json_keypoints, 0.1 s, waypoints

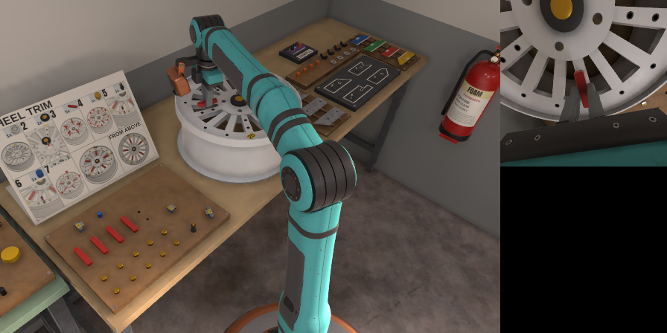R 688 -192 194, 0 0 -100, -97 23 0, 14. Base. Camera -105 459 919, 48 -53 -70, -69 -72 8
{"arm": {"points": [687.8, -192.8, 314.4, 704.7, -196.1, 194.4, 671.8, -188.6, 194.3]}, "base": [0.0, 0.0, 0.000]}

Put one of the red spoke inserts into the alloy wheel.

{"arm": {"points": [688.9, -195.3, 304.2, 699.1, -197.5, 184.3, 679.3, -193.2, 184.2]}, "base": [0.8, -0.6, -0.001]}
